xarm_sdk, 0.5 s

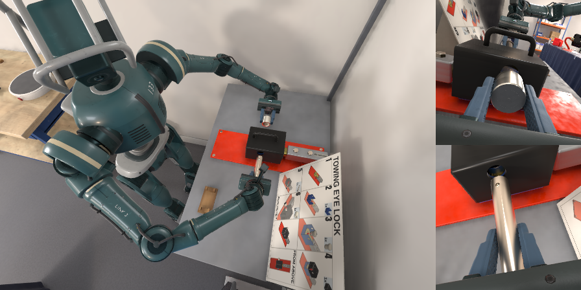R 499 62 93, -11 69 -71, 99 15 0, 27. L 452 348 91, 17 -99 -1, -99 -17 0, 39. Base. Camera 547 -286 893, -27 45 -85, 91 41 -7
right.set_servo_cartesian([499.1, 62.0, 93.0, 180.0, -44.6, 98.8])
right.set_gripper_position(205)
left.set_servo_cartesian([452.3, 348.2, 90.6, 176.6, -89.6, -77.0])
left.set_gripper_position(303)
base.move(0.0, 0.0, 0.0)

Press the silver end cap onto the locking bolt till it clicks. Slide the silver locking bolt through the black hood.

right.set_servo_cartesian([496.4, 78.2, 93.2, 179.8, -45.4, 99.7])
right.set_gripper_position(0)
left.set_servo_cartesian([451.9, 348.1, 91.4, 190.2, -89.7, -90.6])
left.set_gripper_position(1)
base.move(-0.1, 0.0, 0.0)
